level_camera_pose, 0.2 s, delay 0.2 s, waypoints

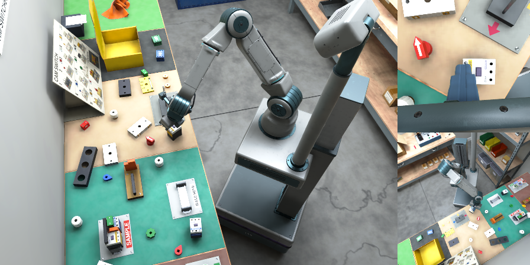R -126 1159 852, -26 93 27, 68 -2 73, 0. Base. Camera 1263, 0 82 57, 100 0 0
R469790463474593527568498573000 B500500500

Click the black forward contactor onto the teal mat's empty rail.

R470790465474592528571498570040
